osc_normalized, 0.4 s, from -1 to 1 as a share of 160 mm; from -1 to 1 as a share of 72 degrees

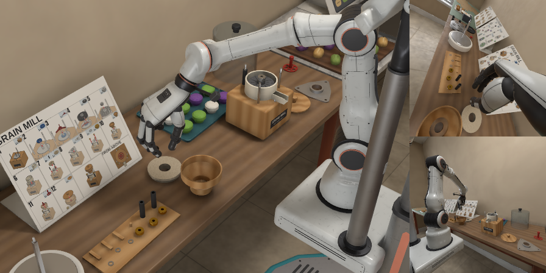R 500 307 187, -1 -1 -100, 43 90 -1, 24, tips 22 44 176, 34 89 178, 9 89 177, -14 57 94, -30 56 85. Base. Camera -419 1211 1275, 50 -59 -63, -76 -65 1

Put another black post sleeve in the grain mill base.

[-0.080, 0.501, -0.161, -0.004, -0.004, -0.007, 0.64, 0.000, 0.000, 0.000, 0.000, 0.000, 0.000, 0.000, 0.000, 0.000, 0.000, 0.000, 0.000, 0.000, 0.000, 0.000, 0.000, 0.000, 0.000]
